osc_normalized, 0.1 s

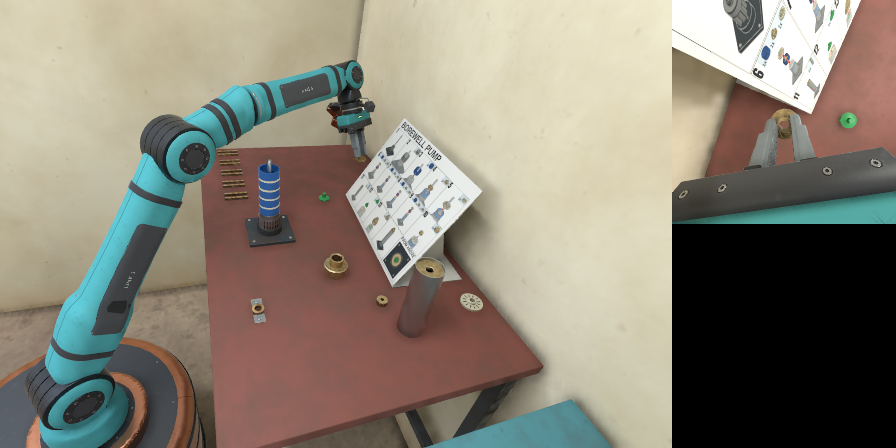R 728 590 142, 30 -27 -91, -68 -73 0, 18. Camera 559 -475 624, 9 81 -58, 99 -4 11

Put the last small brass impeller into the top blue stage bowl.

[-0.106, -0.105, 0.089, 0.001, -0.002, -0.043, 0.76]
